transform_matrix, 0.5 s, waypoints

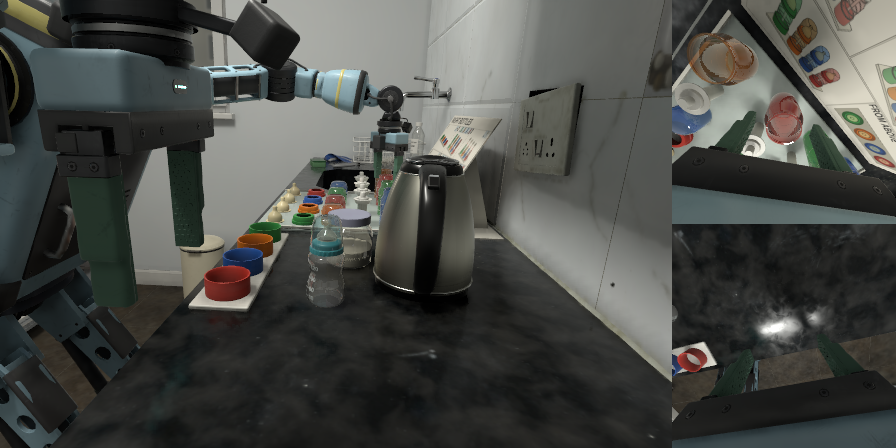R 402 -430 179, 0 1 -100, -1 -100 -1, 89. L 614 474 96, 1 0 -100, 58 -81 1, 76. Base. Camera 534 -680 276, -5 96 -27, 100 6 3
right matrix: 1.000 -0.008 0.002 0.402 -0.008 -1.000 0.012 -0.430 0.002 -0.012 -1.000 0.179; gripper: 0.089
left matrix: 0.813 0.581 0.011 0.614 0.582 -0.814 0.000 0.474 0.009 0.007 -1.000 0.096; gripper: 0.076
base: 0.000 0.000 0.000

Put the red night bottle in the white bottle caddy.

right matrix: 1.000 -0.008 0.002 0.402 -0.008 -1.000 0.012 -0.431 0.002 -0.012 -1.000 0.179
left matrix: 0.814 0.581 0.012 0.614 0.581 -0.814 -0.001 0.474 0.009 0.008 -1.000 0.060
